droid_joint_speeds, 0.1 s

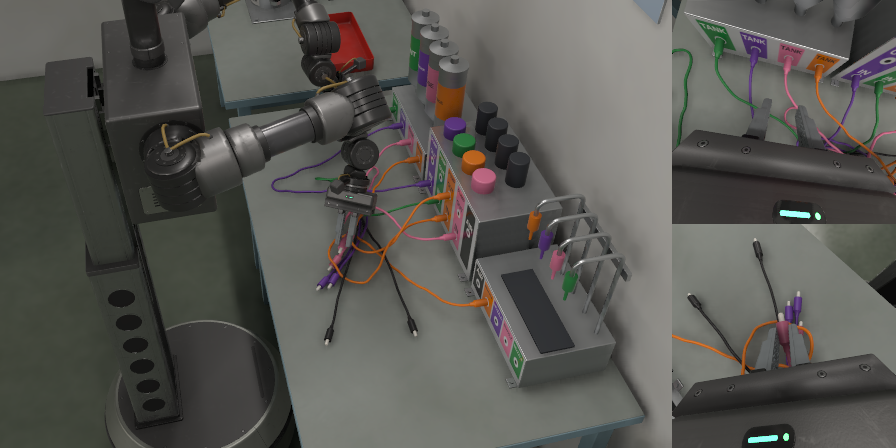R joints 98 -11 -135 90 -72 29 123, 411 -136 97, -30 -49 -82, -86 52 0, 15. L joints 100 33 -121 121 -59 -40 -8, 554 233 158, 57 0 -82, 0 -100 0, 34. Torso joints 785. Base. Camera 107 -1380 1420, 16 69 -70, 97 -23 -1

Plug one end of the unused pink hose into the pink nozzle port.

[0.24, 0.08, -0.33, 0.44, 0.17, -0.61, -0.74, 1.00, -0.02, 0.01, -0.01, 0.00, 0.01, -0.02, -0.01, 0.69, 0.008, 0.000, 0.000, 0.00]
